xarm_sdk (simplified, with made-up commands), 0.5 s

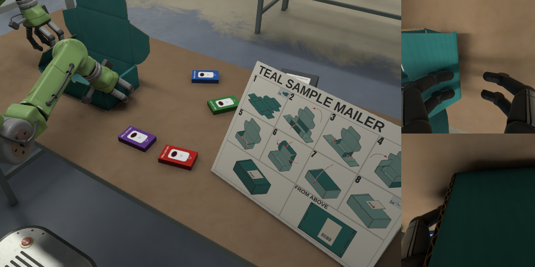R 533 -109 794, 57 -7 -82, 5 100 -6, 14, tips 19 -16 131, 18 13 127, -18 7 128, -18 -15 130. L 533 193 865, 6 -24 -97, 1 97 -24, 47, tips 18 32 131, 18 -32 131, -18 -32 131, -18 32 130. Base. Camera -156 -833 1494, 63 39 -67, 53 -85 0
right.set_servo_cartesian([532.9, -109.0, 794.0, -176.0, 34.7, 179.5])
right.set_gripper_position(92)
right.move_thumb(18.9, -16.1, 130.9)
right.move_index(18.4, 13.5, 127.3)
right.move_middle(-18.4, 6.8, 128.1)
right.move_ring(-18.4, -15.3, 130.1)
left.set_servo_cartesian([533.3, 193.5, 864.9, -166.1, 3.6, -180.0])
left.set_gripper_position(320)
left.move_thumb(18.1, 31.9, 130.9)
left.move_index(18.4, -31.6, 130.6)
left.move_middle(-18.4, -31.5, 130.6)
left.move_ring(-18.4, 31.6, 130.5)
base.move(0.0, 0.0, 0.0)

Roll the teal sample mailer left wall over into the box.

right.set_servo_cartesian([532.3, -109.0, 792.2, -176.5, 34.9, 179.1])
right.set_gripper_position(72)
right.move_thumb(18.4, -12.5, 129.2)
right.move_index(18.4, 13.7, 127.4)
right.move_middle(-18.4, -0.5, 123.3)
right.move_ring(-18.4, -10.3, 128.0)
left.set_servo_cartesian([532.3, 98.8, 848.6, -165.7, 18.7, -179.8])
left.set_gripper_position(321)
left.move_thumb(18.1, 32.2, 130.9)
left.move_index(18.4, -31.8, 130.5)
left.move_middle(-18.4, -31.7, 130.6)
left.move_ring(-18.4, 31.7, 130.4)
